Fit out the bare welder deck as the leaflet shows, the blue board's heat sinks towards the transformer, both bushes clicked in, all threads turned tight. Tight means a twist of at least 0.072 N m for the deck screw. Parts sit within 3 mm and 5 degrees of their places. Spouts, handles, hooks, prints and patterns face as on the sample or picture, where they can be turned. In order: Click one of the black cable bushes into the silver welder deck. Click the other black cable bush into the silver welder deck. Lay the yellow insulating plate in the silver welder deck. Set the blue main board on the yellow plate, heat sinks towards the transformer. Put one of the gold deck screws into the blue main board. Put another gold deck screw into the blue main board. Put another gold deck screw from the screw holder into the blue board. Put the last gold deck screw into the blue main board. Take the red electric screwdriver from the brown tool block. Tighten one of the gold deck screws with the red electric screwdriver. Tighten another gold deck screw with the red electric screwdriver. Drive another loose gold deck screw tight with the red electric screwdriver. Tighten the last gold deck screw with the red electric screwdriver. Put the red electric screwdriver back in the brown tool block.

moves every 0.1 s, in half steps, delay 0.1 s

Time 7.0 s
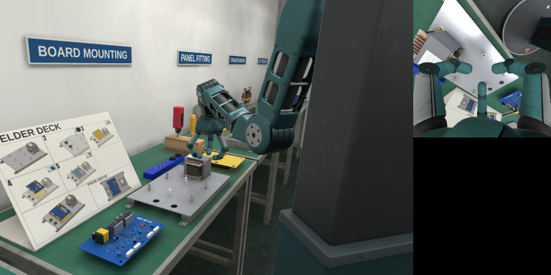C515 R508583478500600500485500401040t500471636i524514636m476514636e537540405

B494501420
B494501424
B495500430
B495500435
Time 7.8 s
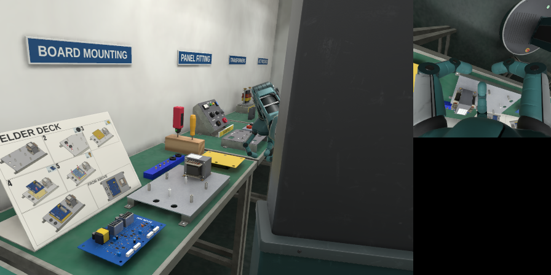C515 R555583483500600500447500415040t500471636i524514636m476514636e553540404

B498500474
R498500501 B499500483
R496500500 B500500492
B505500499
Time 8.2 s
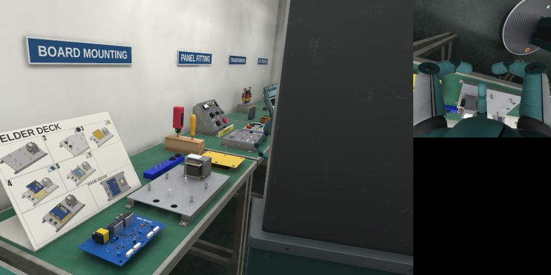C515 R563583482500600500441500419040t500471636i524514636m476514636e556540403

B514500501
B526500501
B537500500
B546500500
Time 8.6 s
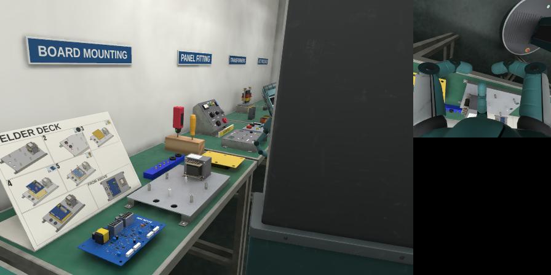C515 R564583488500600501441501419040t500471636i524514636m476514636e557540409

B554500500
R502502503 B560500500
B565500500
B567500500
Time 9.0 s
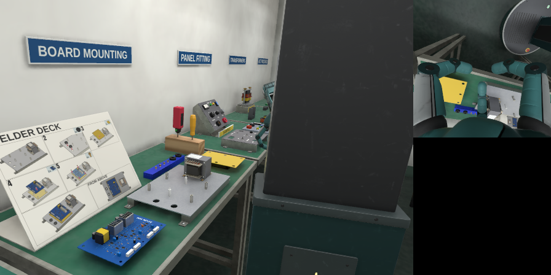C515 R569583512500600500441500419040t500471636i524514636m476514636e562540430

B568500500
B566500500
B563500500
B558500500
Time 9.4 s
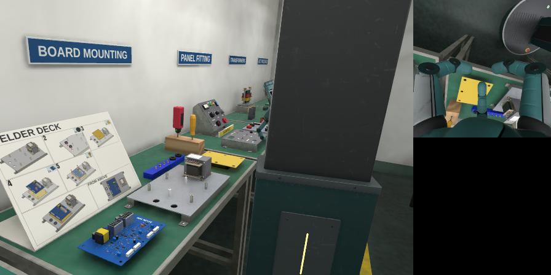C515 R575583541500600500441500419040t500471636i524514636m476514636e568540459

B551500500
B542500500
B532500500
B522500500
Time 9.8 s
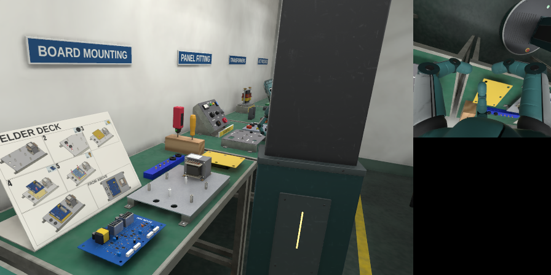C515 R580583561500600500441500419040t500471636i524514636m476514636e573540480

B511500500
B503500504
B501500513
B504500527
